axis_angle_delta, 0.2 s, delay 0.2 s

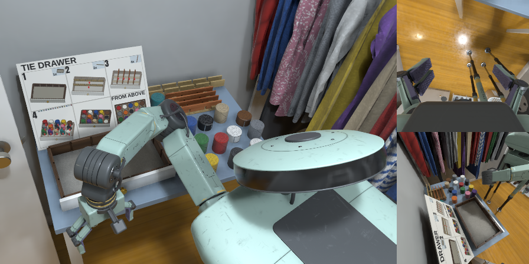R 401 263 219, 0 0 -100, 0 -100 0, 120. Base. Camera -34 449 1056, 49 -50 -72, -61 -78 12

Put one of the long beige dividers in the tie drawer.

base: 1.1 -0.2 0.0
